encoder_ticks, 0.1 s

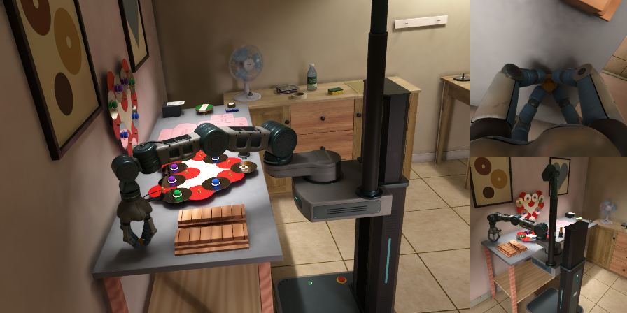R joints 1 -26 68 32 0 79 -39, 719 234 34, 0 0 -100, 43 90 0, 21, tips 0 -19 157, 19 0 157, 0 21 157, -20 0 157. Torso joints 584. Base. Camera 390 1329 793, -1 -91 -41, -100 5 -9
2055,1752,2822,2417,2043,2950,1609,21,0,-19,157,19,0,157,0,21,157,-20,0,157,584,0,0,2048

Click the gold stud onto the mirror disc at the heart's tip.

2128,1671,2749,2493,2043,2948,1617,6,0,-10,152,4,0,149,0,6,150,-5,0,150,584,0,0,2048
